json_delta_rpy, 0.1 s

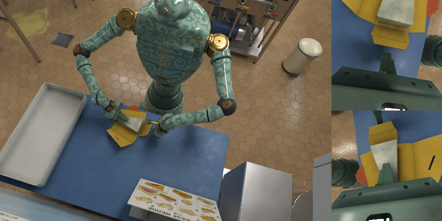R 445 -123 55, 3 67 -74, 100 -3 0, 0. L 454 59 42, -1 -34 -94, -100 5 -1, 0. Base. Camera 911 184 1292, -44 -8 -90, -31 95 7

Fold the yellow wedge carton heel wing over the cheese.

{"left": {"position": {"x": -0.7, "y": -4.9, "z": 0.5}, "rotation": {"roll": 0.0, "pitch": -0.1, "yaw": 0.2}}}
